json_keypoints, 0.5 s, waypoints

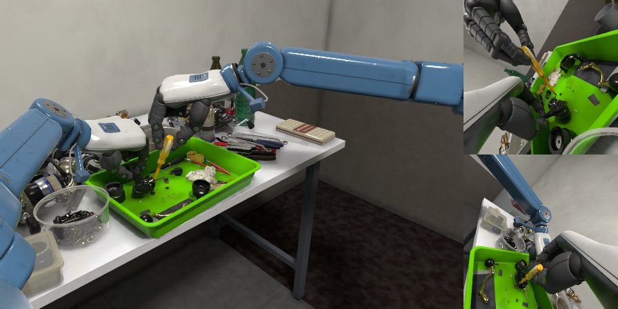R 848 -193 159, 38 19 -90, 54 75 38, 0, tips 21 52 176, 33 80 178, 8 65 173, -14 61 80, -31 59 72. L 961 -156 48, 36 -29 -89, 10 96 -27, 0, tips 21 -52 176, 23 -78 178, 9 -64 89, -15 -61 79, -31 -59 72. Camera 205 203 492, 66 -61 -44, -68 -74 0
{"right": {"points": [802.6, -215.6, 267.1, 842.8, -200.1, 154.7, 853.6, -185.1, 162.4], "thumb": [20.9, 52.3, 176.4], "index": [32.8, 80.1, 178.2], "middle": [8.3, 64.8, 172.9], "ring": [-14.2, 60.8, 79.7], "little": [-31.1, 59.3, 72.3]}, "left": {"points": [917.8, -120.9, 154.9, 961.9, -146.4, 45.8, 959.8, -165.5, 51.2], "thumb": [21.5, -51.8, 176.0], "index": [22.9, -77.9, 178.1], "middle": [9.1, -64.1, 89.1], "ring": [-14.6, -61.2, 79.4], "little": [-31.1, -59.2, 72.3]}}

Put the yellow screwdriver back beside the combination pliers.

{"right": {"points": [792.7, -216.2, 260.0, 835.8, -195.9, 149.3, 851.8, -188.4, 158.7], "thumb": [26.1, 73.9, 169.4], "index": [29.2, 59.8, 170.0], "middle": [8.2, 63.5, 172.3], "ring": [-14.9, 60.4, 79.9], "little": [-30.5, 59.3, 72.3]}, "left": {"points": [918.3, -120.9, 154.7, 962.4, -146.2, 45.5, 960.4, -165.4, 51.0], "thumb": [24.9, -77.8, 166.1], "index": [26.9, -53.9, 168.1], "middle": [9.1, -63.8, 89.4], "ring": [-15.1, -61.9, 79.4], "little": [-30.3, -58.8, 73.0]}}
